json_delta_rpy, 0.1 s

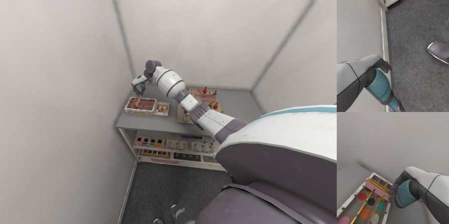R 818 -217 968, 3 4 -100, 62 78 5, 0, tips 21 48 153, 29 69 154, 6 68 155. L 78 366 272, -48 25 -84, -85 9 51, 119, tips 22 14 152, 30 -130 154, 6 -130 154. Base. Head -32 49. Camera 104 -40 1540, 56 -35 -75, -52 -85 0

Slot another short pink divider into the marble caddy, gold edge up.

{"right": {"position": {"x": 1.1, "y": 1.6, "z": -1.3}, "rotation": {"roll": 0.1, "pitch": 0.0, "yaw": 0.6}}}
